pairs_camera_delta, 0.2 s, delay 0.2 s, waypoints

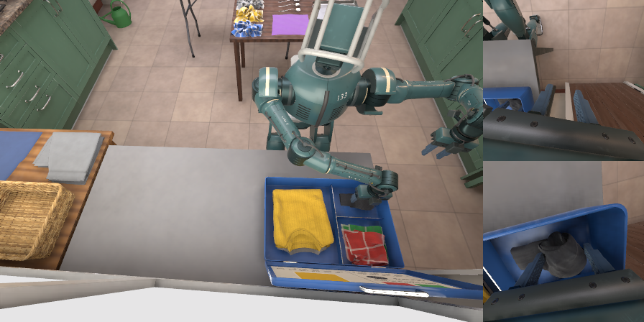R 517 165 917, 12 46 88, 99 0 -13, 76. L 724 -28 822, 3 46 89, 95 26 -17, 41. Base. Camera 1725, -5 -46 -89

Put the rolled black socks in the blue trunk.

R: position x=+0 y=+1 z=+1 rotation rx=-0.1 ry=+0.0 rz=+0.1 | L: position x=+0 y=+0 z=+0 rotation rx=+0.0 ry=-0.4 rz=-0.7 | base forward=+0 left=+0 turn_left=+0.0
